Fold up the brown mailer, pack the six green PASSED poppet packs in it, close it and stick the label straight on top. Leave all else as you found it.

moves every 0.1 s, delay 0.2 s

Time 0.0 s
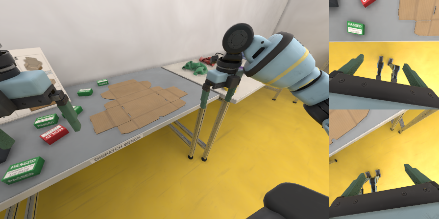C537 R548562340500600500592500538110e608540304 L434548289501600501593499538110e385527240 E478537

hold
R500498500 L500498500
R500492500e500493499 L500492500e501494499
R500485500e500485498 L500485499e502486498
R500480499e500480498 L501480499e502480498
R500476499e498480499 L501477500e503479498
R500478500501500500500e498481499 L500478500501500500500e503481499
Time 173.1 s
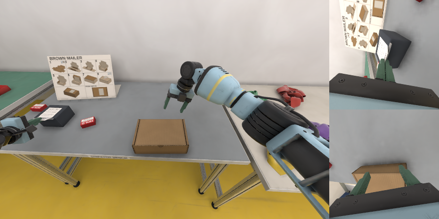C542 R510599360469595496595531501080e567554297 L338605349483536592498593463000e354547232 E500542

L500474486505500500500
L501471482507500499500
L501468476510500499500
L501469476511500500500
L501482486
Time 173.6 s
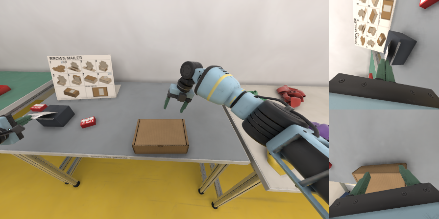C542 R510599360469595496595531501080e567554297 L338591340483526595499596474000e352546217 E500542

L501494497502500500500
hold
hold
R512492489500500500460 L525499497
R524485478500500500460 L549497495499500500500
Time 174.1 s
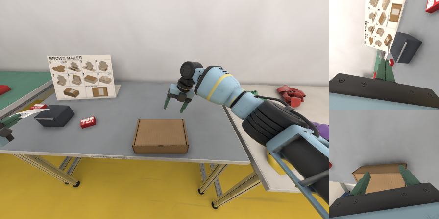C542 R510599360469595496595531501080e567554297 L338587337483520596499598479000e352546212 E500542

R531482473499500500460e547500491 L560496494
R531483472498500500460e544497489 L561497494498499500500
R530482473499500500460 L559499494
R528483474499499500463 L559498494498500500500
R518489482 L560497494
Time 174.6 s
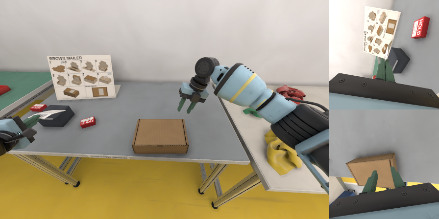C542 R524589346469595496595531501023e590555292 L369585334482523596499597477000e352545214 E500542

R507496493 L561497495499500500500
R501500499499500500500 L559498495498499500500e505503541
L559498495e509502548
R500500500 L559497495499500500500e514500554
L560498494498500500500
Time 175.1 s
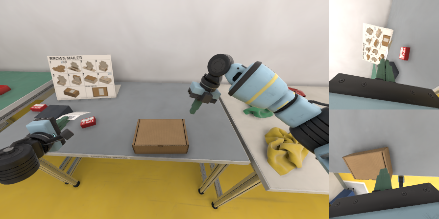C542 R529587342469595495595531501000e596554290 L402584330481526595500597474000e354547233 E500542

L560497494
L559498494499499500500e537505565
L559497494499499500500e545505564
L560497495498499500500e553507560
L560498494e558511553
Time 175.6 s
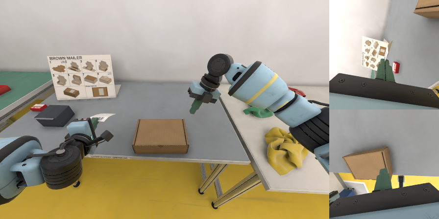C542 R529586342469595494595531501000e596554290 L435582327481528594500596471000e371549267 E500542

L558497494499499501500e561509546
L551498495499499500500e558497537
L542498496499500500500e557467530
L537498496499500500500e557450524
L541498496e564454517
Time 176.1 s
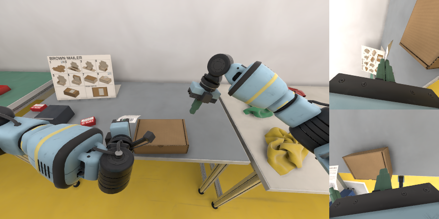C542 R529587342469595494595531501000e596554290 L465582324479531593500595469000e403546291 E500542

L551498495498499500500e568467512
L558497495e568480506
L561497494498500500500e570481498
L544497495498500500500e551479494
L518500497e521491496
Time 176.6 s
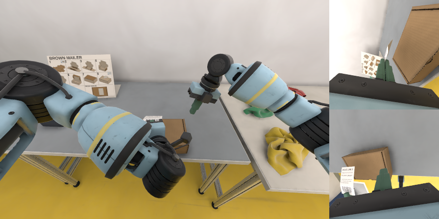C542 R529586342469595494595531501000e596554289 L493579321478532592500594467000e440528296 E500542

Le503497499
hold
L500500500
L501507505e503499500
L501518512e507498499
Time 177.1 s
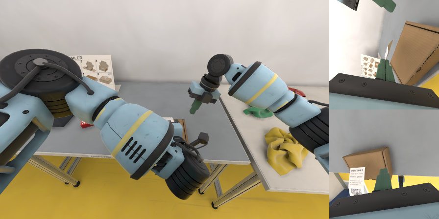C542 R529587342469595494595531501000e596554290 L498580321478534592500594466000e446526295 E500542

L500524515e508503500
L500524514
L500522509500501500500
L500519504
R489502501 L500516499
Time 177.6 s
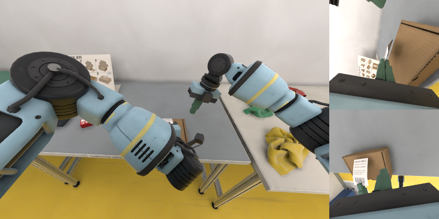C542 R529586342469595494595531501000e596554289 L498591327478533592500594466000e449528295 E500542

R473504504 L500514495
R463507505500501500500 L500513494
R461509505e471499509 L499514495
R464514503 L500513496
R469520502 L501512496
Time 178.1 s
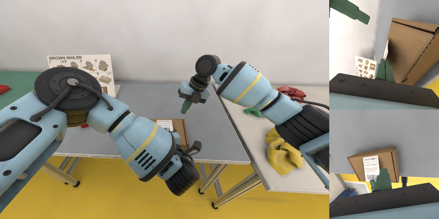C542 R513590344469595494595531500000e585555294 L498600325479533592500594466000e451535296 E500542

R471527500 L500511497
R472527500 L500509499
R480525500 L499505500
R491521500 L499502500
R499517500
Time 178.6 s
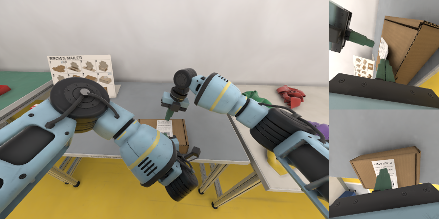C542 R500603344469595494595531500000e573561295 L498605324479533592500594466000e453539296 E500542

R500514500
R500508501
L500500500
hold
R500506500
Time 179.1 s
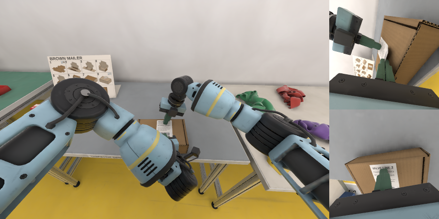C542 R499607344469595495595531500000e572563295 L498605324479533592500594466000e453539296 E500542

hold
L500500500500500500514
L500499500500500500509
hold
L500498498
L500497496
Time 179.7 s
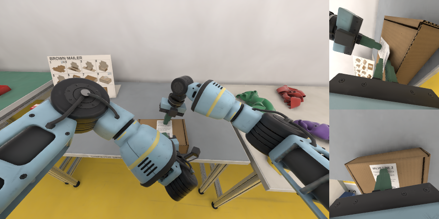C542 R499607344469595495595531500000e572563295 L498605324479533592500594466008e453539296 E500542

L499496491
L499495484
R500502498 L500492479497500500500e503495499
R500496495 L500488478494500500500e503487498
R500494486 L491485483489499500500e491473499
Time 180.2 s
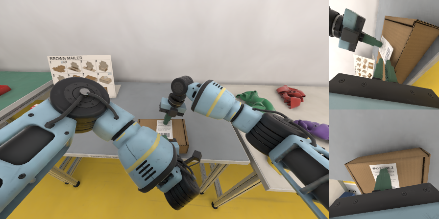C542 R499607344469595495595531500000e572563295 L498602317479535591500593464008e453538295 E500542

R500494476 L477486489485499500500e476459499
R500502478e515503496 L468487493482499500500e463459497
R500511486 L466487493481500500500e452468496
R500507493 L475491495486500500500
R500496493 L488496498
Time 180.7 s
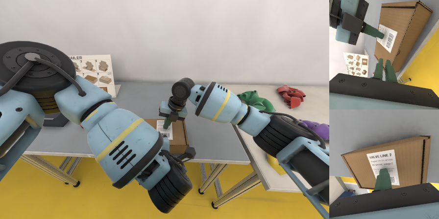C542 R499607335469595495595531500000e578565293 L486594310479559578500580440008e438520294 E500542

R500493485
R501494477 L501500500
R501502478
R500512487
R499508495
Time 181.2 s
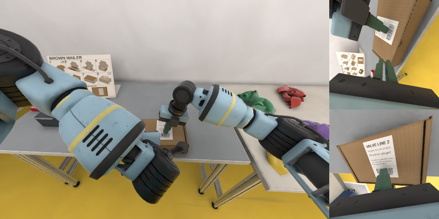C542 R499606327469595495595531500000e582566292 L483593310479563575500577436008e434518294 E500542

R500492499
R500488499
L500500500
hold
hold
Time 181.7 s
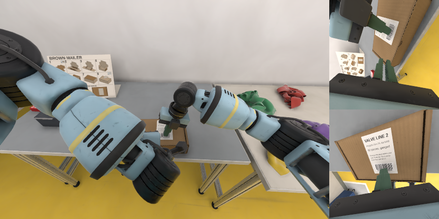C542 R499604325469595495595531500000e583565292 L483593310479563575500577436008e434518294 E500542

R513483497500500500540 L495493500500500500540
R527466494500500500540e524482496 L489486500500500500540
R536462494500500500540e531480493 L487482499500500500540
R540469493499500500540e533485490 L488483500500500500529
R545475493499500500529 L487484500
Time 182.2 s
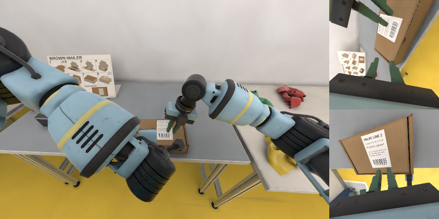C542 R509593323469595495595531500031e592560290 L479588310479563575500577436045e429514292 E500542

R548478493 L487483500
R549480492 L488483500
R546481492 L489484500
R528488496 L493490500
hold
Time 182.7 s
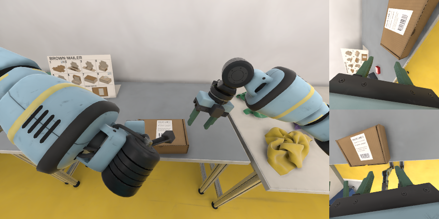C542 R535581319469595495595531500060e611555280 L472579310479563575500577436060e419508288 E500542

hold
hold
hold
hold
hold
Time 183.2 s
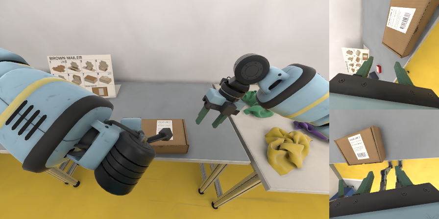C542 R537580319469595494595531500060e612555279 L472578310479563575500577436060e418508288 E500542

R500500500
hold
hold
hold
hold
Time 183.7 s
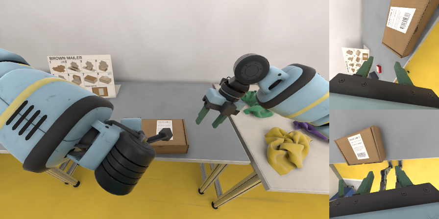C542 R537580319469595494595531500060e612555279 L472578310479563575500577436060e418508288 E500542

hold
hold
hold
hold
hold
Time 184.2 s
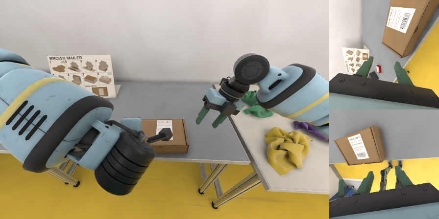C542 R537580319469595494595531500060e612555279 L472578310479563575500577436060e418508288 E500542

done
